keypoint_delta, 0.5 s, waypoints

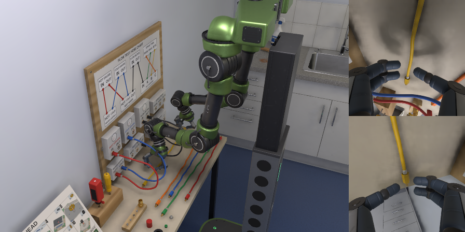R 51 1219 1776, -12 93 34, -88 -26 40, 25, tips 0 -22 130, 12 20 130, -12 20 131. L -124 1218 1389, -33 93 -14, 88 25 -40, 24, tips 0 21 130, 12 -20 131, -12 -20 130. Base. Camera 2106, 0 54 84, 100 1 0

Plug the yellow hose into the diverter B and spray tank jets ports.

R487522507513500493519509489t500500499i500500501m500501500 L500500499496499504504501500t500500500i500500501m500500500 B500500500
